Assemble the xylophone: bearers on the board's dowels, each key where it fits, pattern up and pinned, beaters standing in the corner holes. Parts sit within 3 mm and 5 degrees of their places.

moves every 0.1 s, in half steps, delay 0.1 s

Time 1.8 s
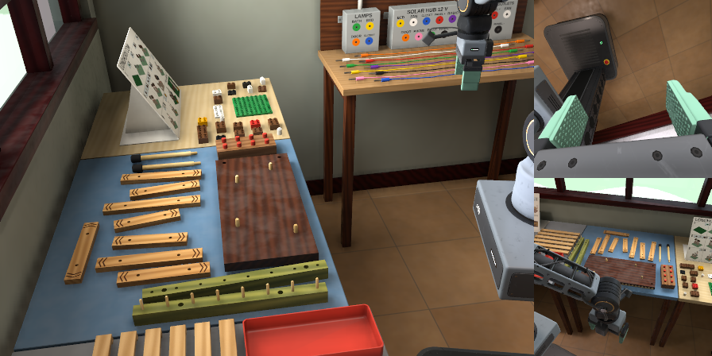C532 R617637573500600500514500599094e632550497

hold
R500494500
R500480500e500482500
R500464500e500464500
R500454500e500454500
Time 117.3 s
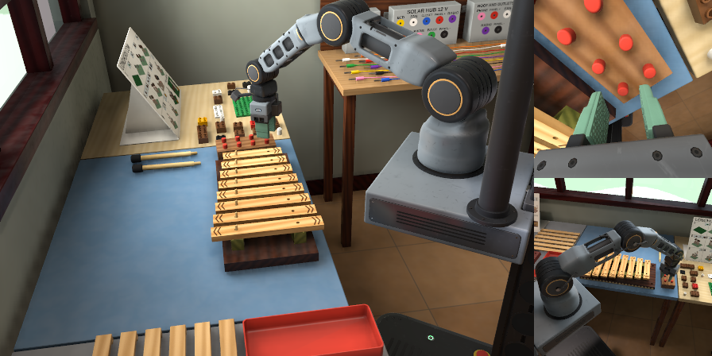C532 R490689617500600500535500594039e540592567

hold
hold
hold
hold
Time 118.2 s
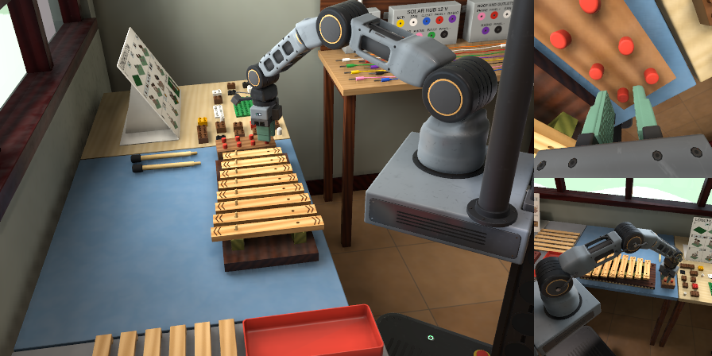C532 R490693617500600500535500593026e540594567

R500514500
R500506500
hold
hold
R500500500500500500474
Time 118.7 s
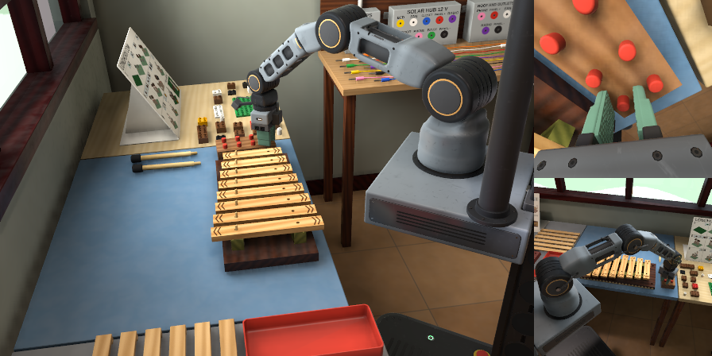C532 R490696617500600500535500593026e539597567

hold
hold
hold
hold
hold
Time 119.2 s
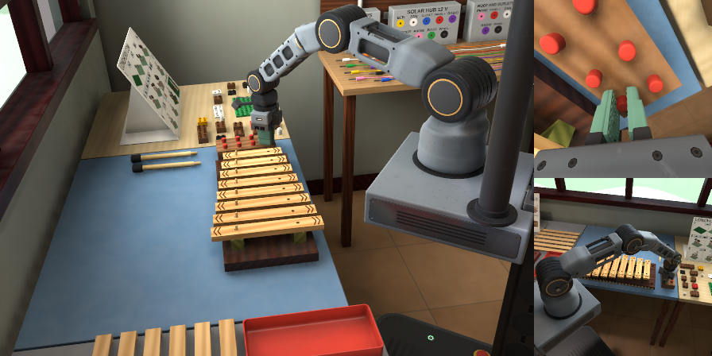C532 R490696617500600500535500593013e539597567

hold
hold
R500478500
R500440500
R501410490502510501500
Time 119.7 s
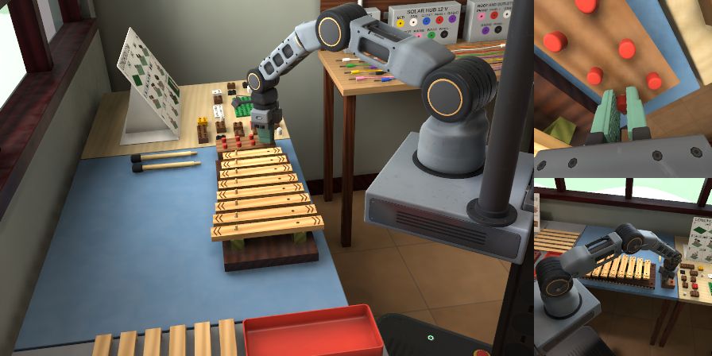C532 R490693617500600501535499593012e540596567

R506402471500528500500
R509422442500542500500
R513452414500548500500
R516478395498548499500
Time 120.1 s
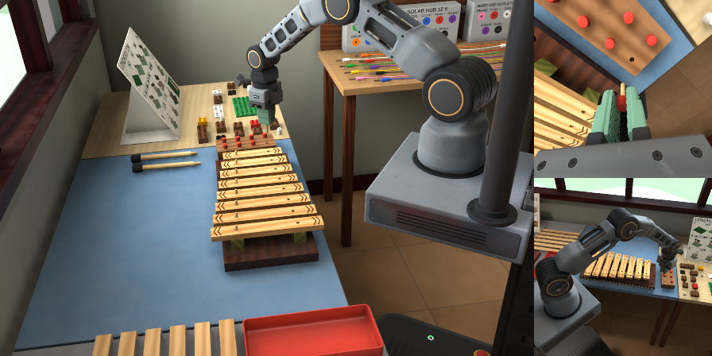C532 R492675609500600501555499584012e543579561

R518492389498548499500
R518500389498548499500
R518502387500548500500
R518502387500548500500
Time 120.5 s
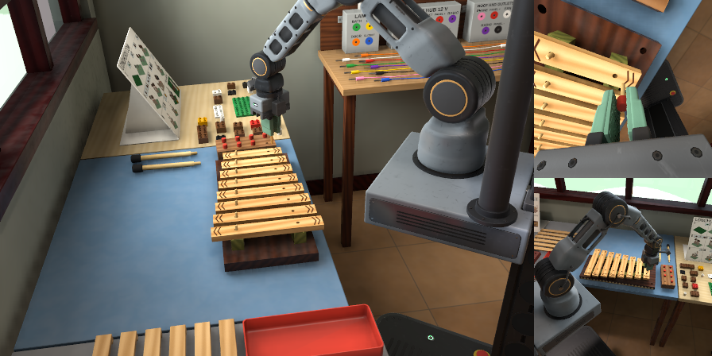C532 R495673589500600501577499563012e544565550

R520500389498548499500
R517500391498548499500
R518500389498548499500
R518502389500548500500
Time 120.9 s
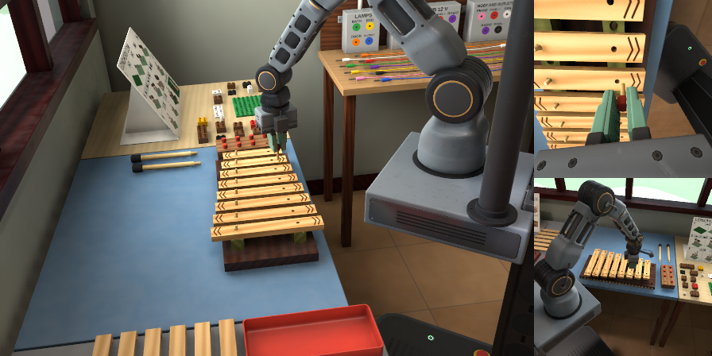C532 R499673565500600501594499533012e546557539

R518502389500548500500
R516502388498548501500
R516502388498548501500
R518502389498550499500
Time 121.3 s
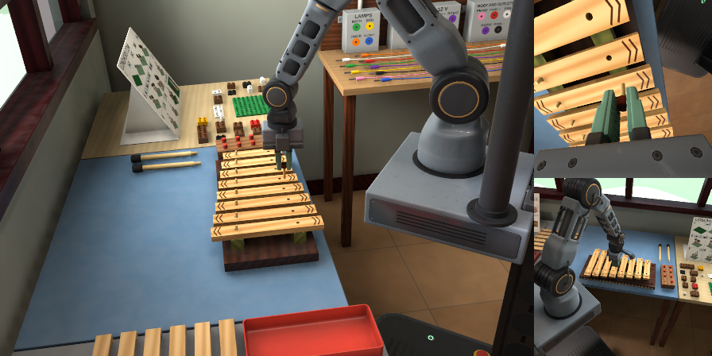C532 R502674542501600501600499499012e547552527

R518502389498550499500
R518504389500548500500
R516506388500548500500
R515508400498544499500
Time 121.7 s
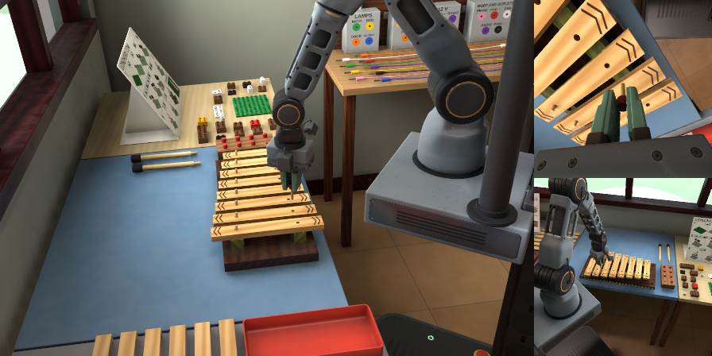C532 R507674516501600501592500461012e548550516

R511510422498534499500
R507510450498522499500
R502506478
hold
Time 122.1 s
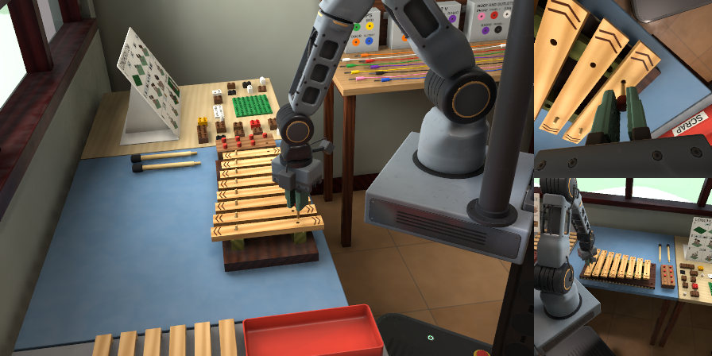C532 R509676502501600501582499443012e548550507

hold
hold
R498504499
R498508499501502502500
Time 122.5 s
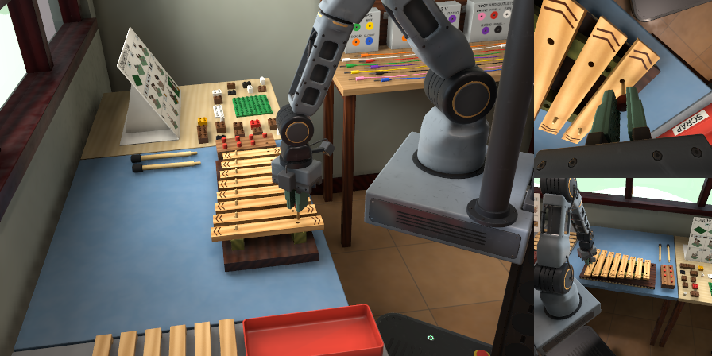C532 R509676502501600500581499442012e547551507

R498514499
R500516500
R500518500
R498518499
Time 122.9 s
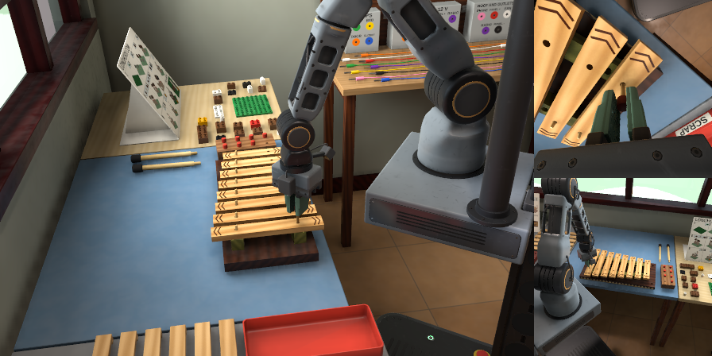C532 R509679502500600501581500441012e545552506

R500518500
R500518500
R500524500
R500530500
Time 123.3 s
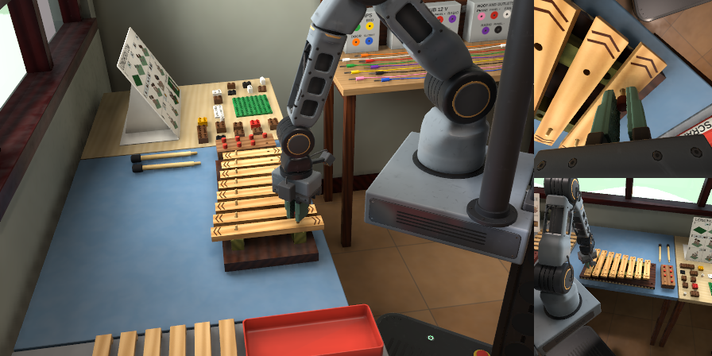C532 R509683502500600501581500441012e543554506

R500522500
hold
hold
R500500500500500500514
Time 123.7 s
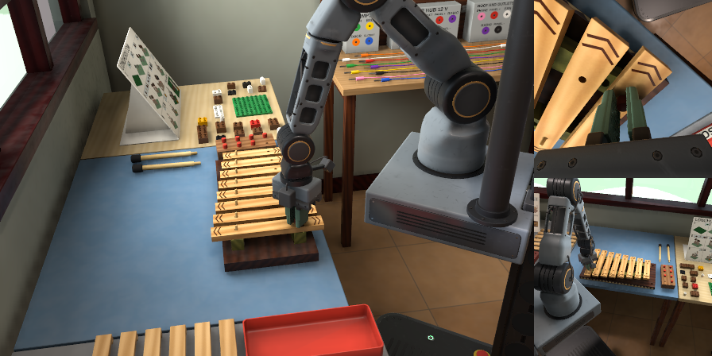C532 R509686502500600501581500441012e539557506

hold
hold
hold
hold
hold
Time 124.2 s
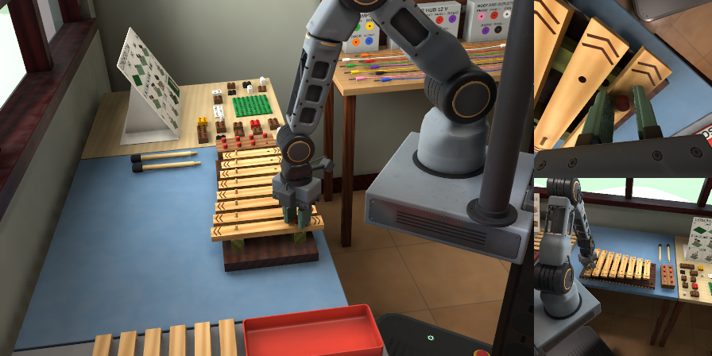C532 R509686502500600501581500441026e539557506

R500498500
R500480500
R498462506
R490460537
R482470574
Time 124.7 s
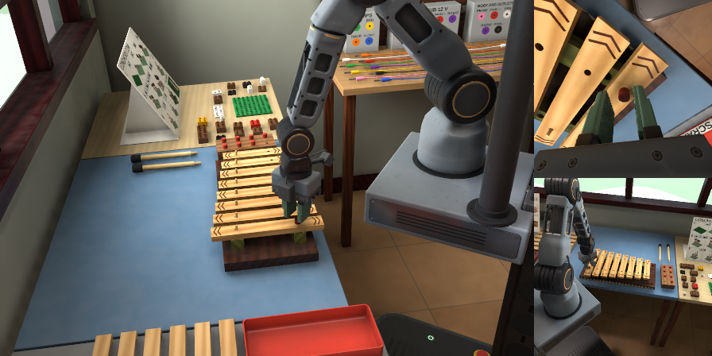C532 R509683502500600501581500441026e542555506

R473484598
R474494605
R473500607
R473502609
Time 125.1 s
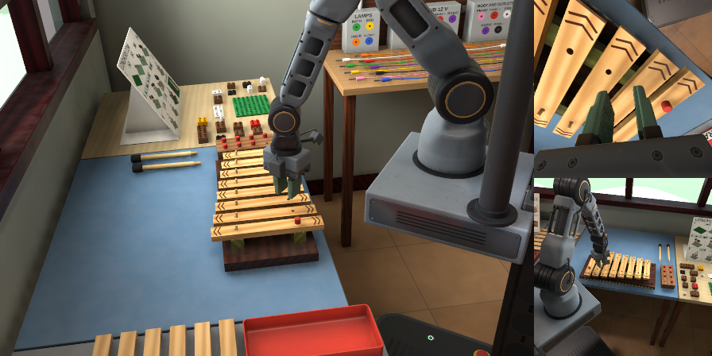C532 R503679522500600500581500441026e544553516

R473502609
R473502609
R473502607
R473504607
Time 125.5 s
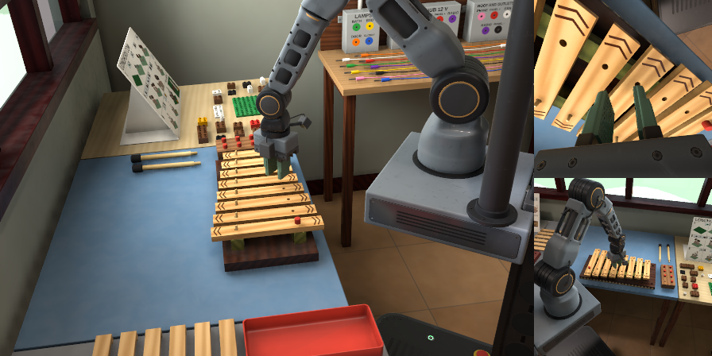C532 R498679545500600500581500441026e542557528

R473504607
R473504609
R473504609
R473506607
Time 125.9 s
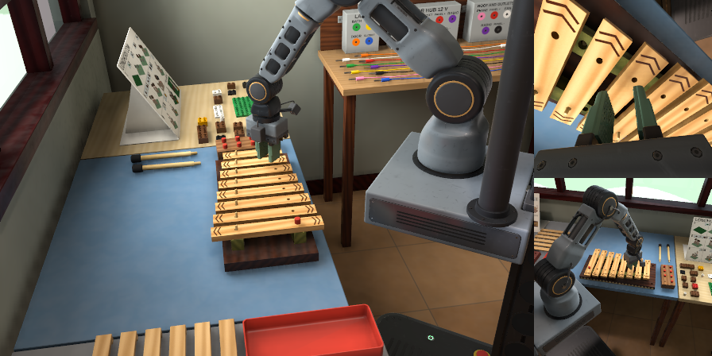C532 R492680567500600500581500441026e540563540

R473508607499500502500
R473508607
R473510607
R474512605
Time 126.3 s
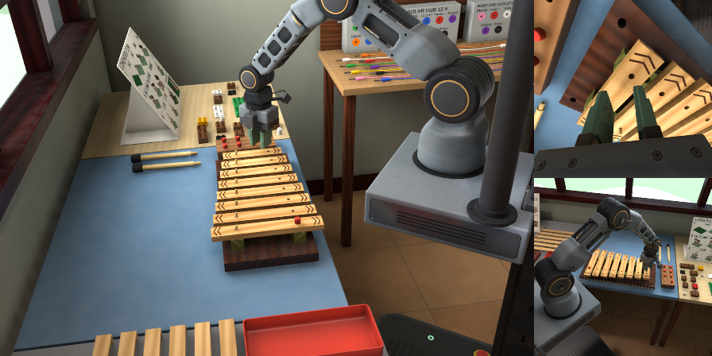C532 R486681589500600500581500441026e538573551

R474518605
R475522599
R479528577
R486530552
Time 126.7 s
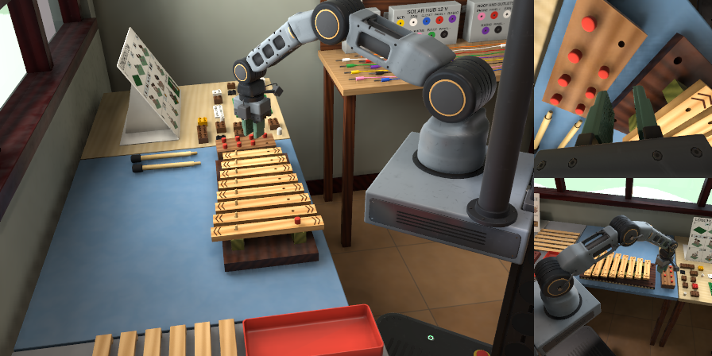C532 R482685608500600500581500441026e537590561

R493520527
hold
hold
R499500498
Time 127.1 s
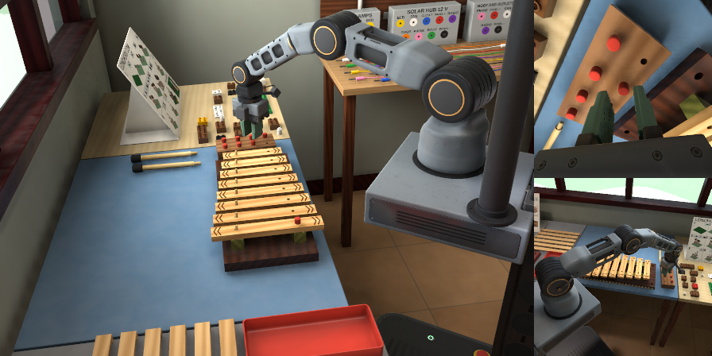C532 R480689616500600500581500441026e536600565

hold
hold
hold
R499500498
hold
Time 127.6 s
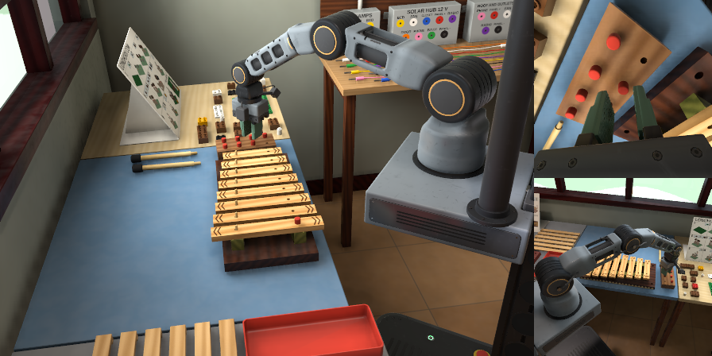C532 R480689615500600500581500441026e536600565

hold
hold
R503516503
R505532504501498498500
R503536503
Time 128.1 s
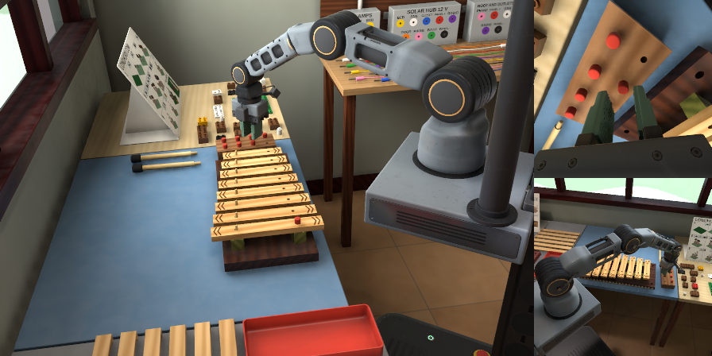C532 R480690615500600500581500441026e536600565

R500526500
R501516498
hold
hold
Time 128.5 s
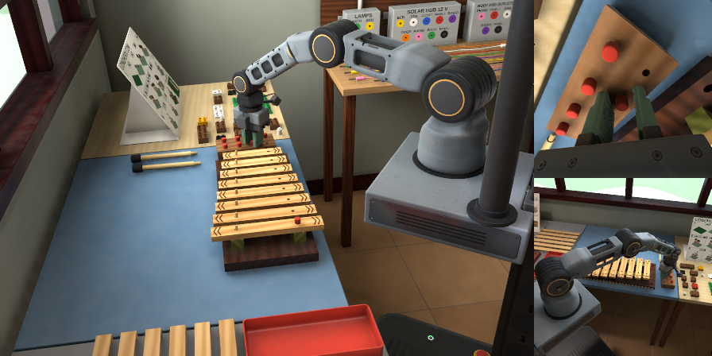C532 R480696615500600500581500442026e535605565

hold
hold
hold
R499498502
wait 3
R500500500500500500474
hold
hold
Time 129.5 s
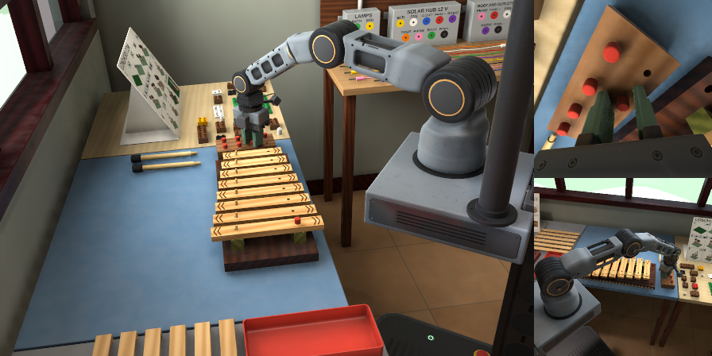C532 R480696616500600500581500442026e535605565

hold
hold
hold
R500478500
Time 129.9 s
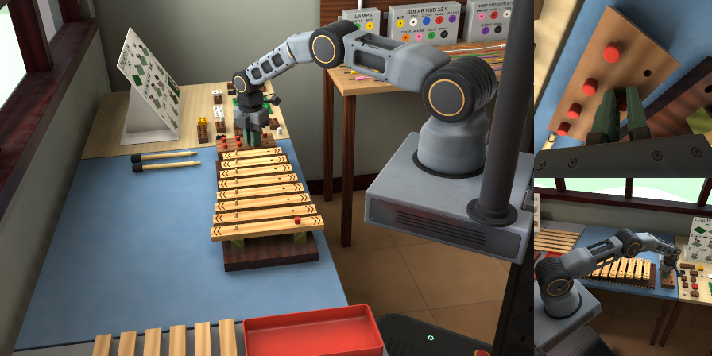C532 R480696616500600500581500442012e535605565

R502440501
R505408491
R508402471
R513420444
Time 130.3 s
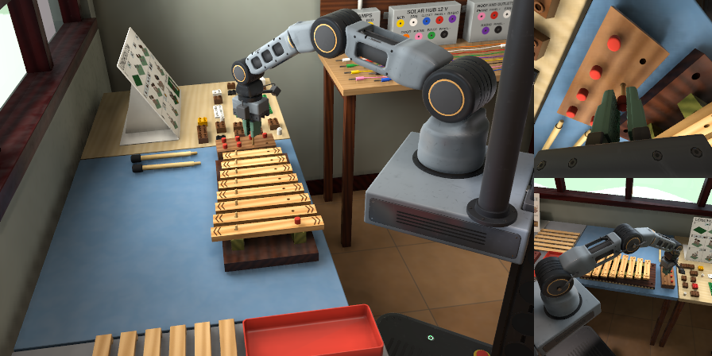C532 R480688616500600501581500442012e537596564

R521452416
R528478398
R530492390
R530498390
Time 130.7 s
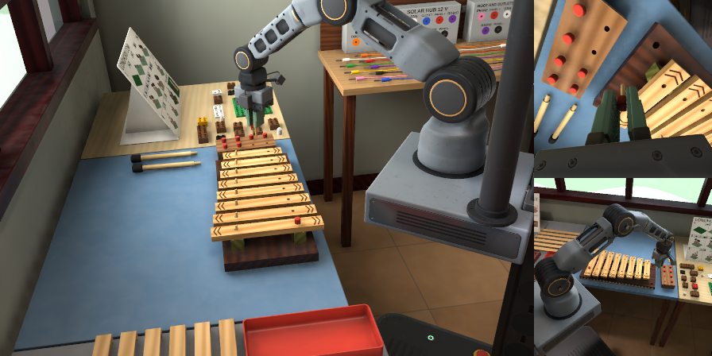C532 R485673600500600501581500442012e540576555

R528502389
R527502391
R527500391
R529500392
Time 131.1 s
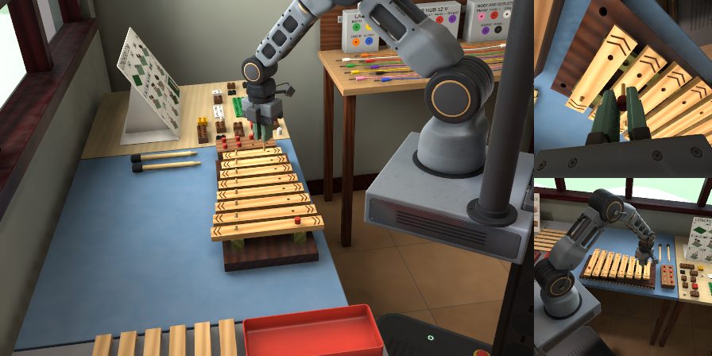C532 R491673577500600501581500442012e542563544

R528502389
R528502389
R527502391
R529502392
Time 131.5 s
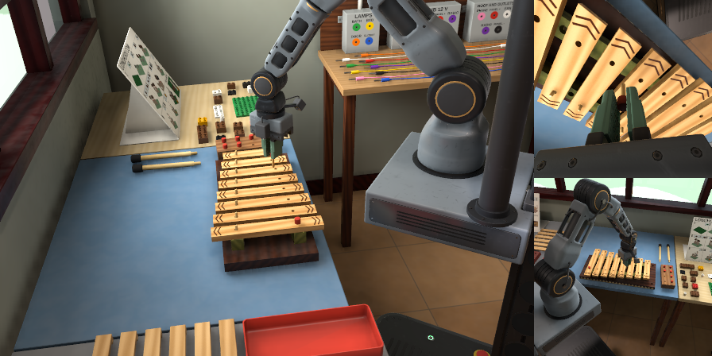C532 R497673554500600501581500442012e545556533

R527504391
R527504391
R527506391
R524508403
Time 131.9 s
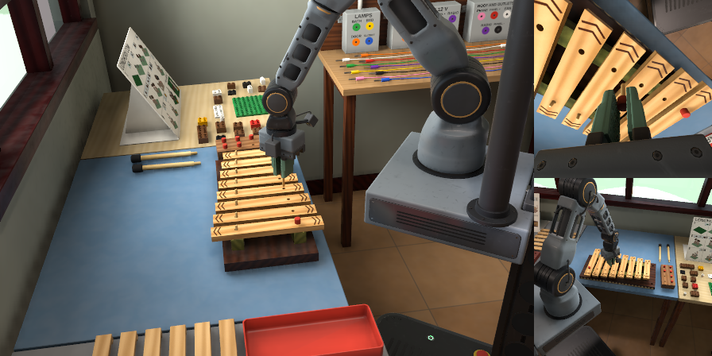C532 R503674531500600501581500442012e547552522

R518510424
R511510453
R505506481
R501502496
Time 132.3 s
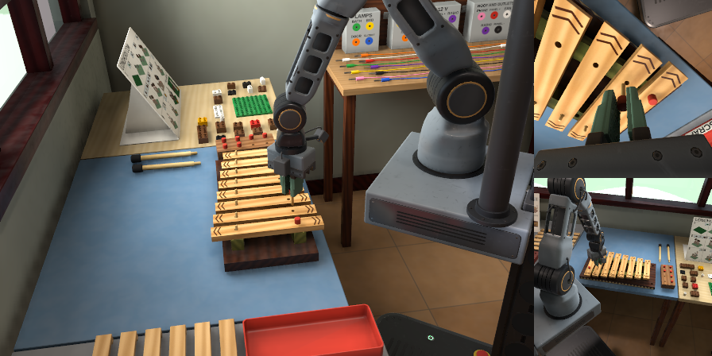C532 R507676515500600501581500442012e547551514

hold
hold
hold
R497504497
R497508495
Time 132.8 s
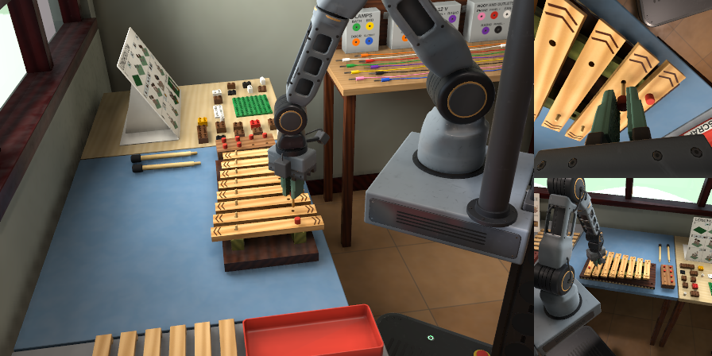C532 R507676514500600500581500442012e547551514

R497514495
R500516500
R499518502
R499516502
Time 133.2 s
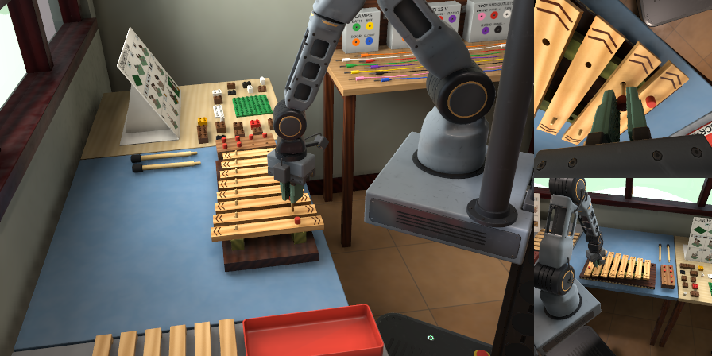C532 R507679514500600500581500442012e545552513

R499510502
R499504502
R500506500
R500514500
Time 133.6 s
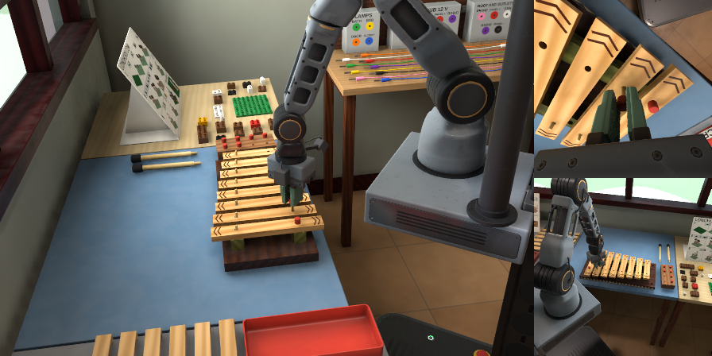C532 R506681514500600500581500442012e543554513

R500526500
R500532500
R500522500
hold
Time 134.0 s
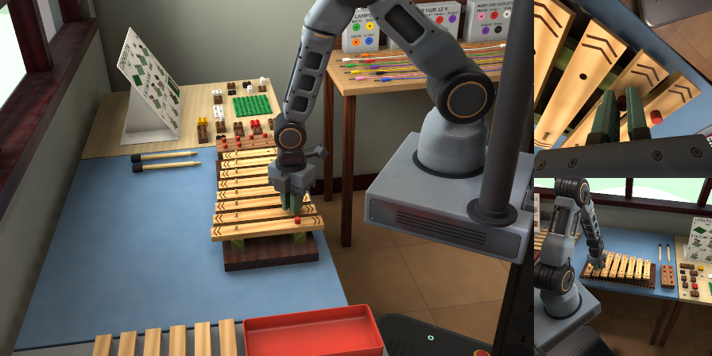C532 R507686514501600500581500442012e539557514

hold
R500500500501500498514
hold
hold
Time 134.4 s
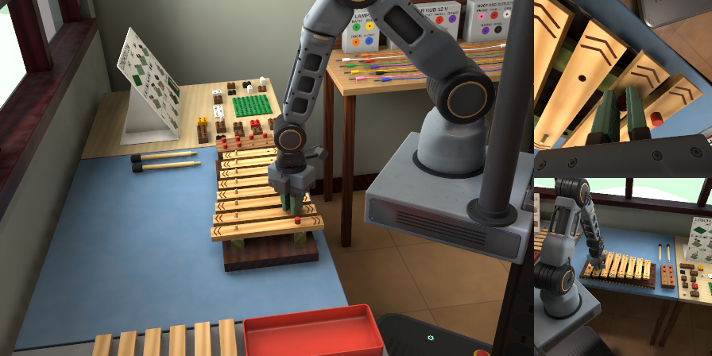C532 R506686514501600501581500442012e539557513

hold
hold
hold
hold
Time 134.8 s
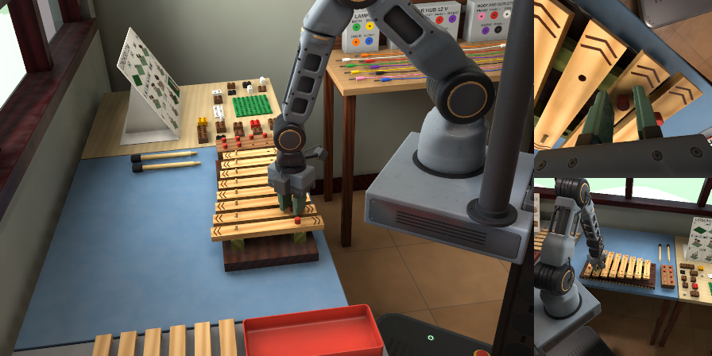C532 R506686514501600501581499442026e539558513

hold
R500490500
R500470500
R497460520
R491462556
R485476587
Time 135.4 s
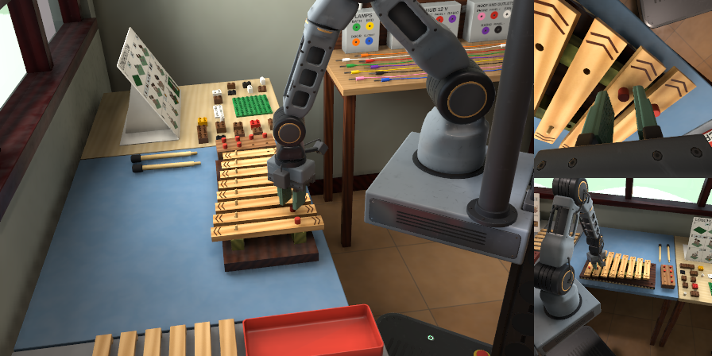C532 R506681515501600501581500442026e542554514

R483488601
R484498605
R483502607
R483502607
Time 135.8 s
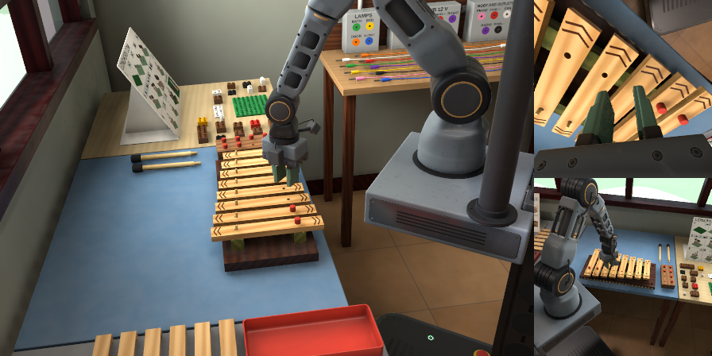C532 R503678534501600500581499442026e544554525

R483502607
R485502608
R483504607
R483504607
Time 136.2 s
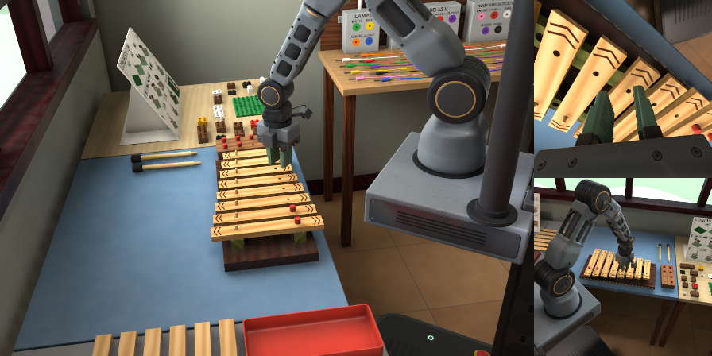C532 R500678557501600500581499442026e543558536

R483504607
R483504607
R484506605
R484508605
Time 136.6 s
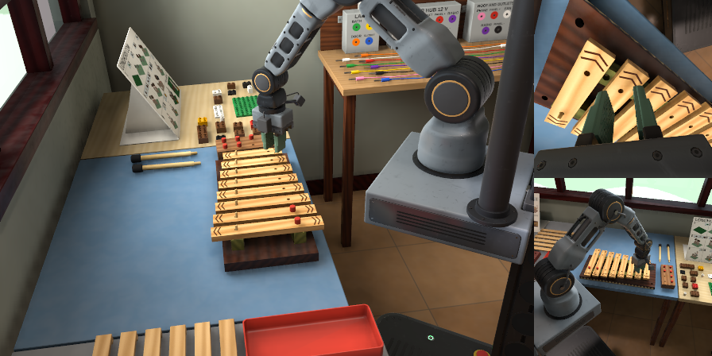C532 R497679576501600500581499442026e542566547

R484508605
R484508605501500502500
R482510605
R482516603
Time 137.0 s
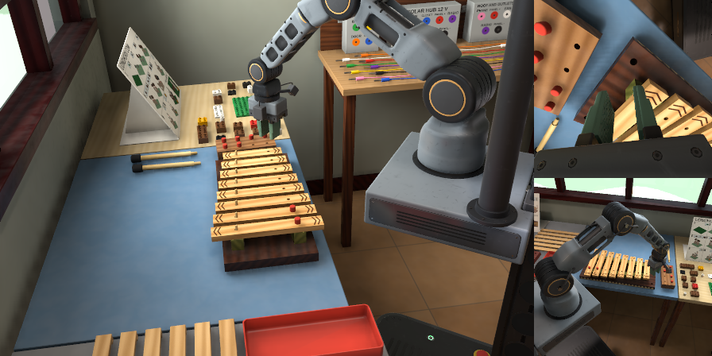C532 R493681601501600500581499442026e542576558

R483522601
R487526588500502500500
R490530566
R492526537
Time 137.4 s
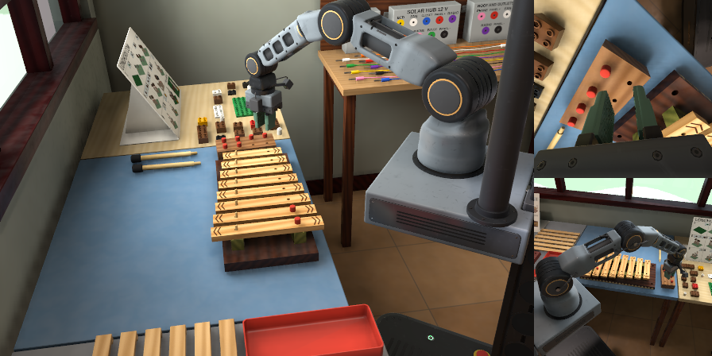C532 R490685622501600500581499442026e541594568

R496514515
hold
hold
hold
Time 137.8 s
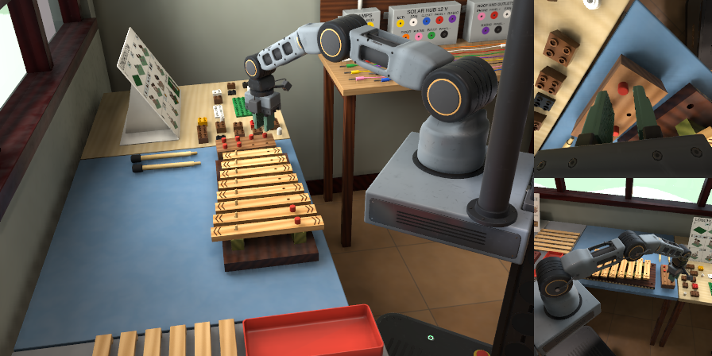C532 R489689627501600500581500441026e541603570

hold
R501516498
R501532498500498500500
R500538500
R498528499
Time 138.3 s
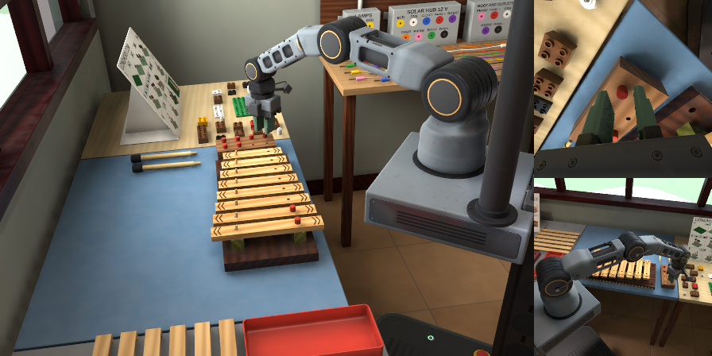C532 R489692627501600500581500442026e541605570

R500516500
hold
hold
hold
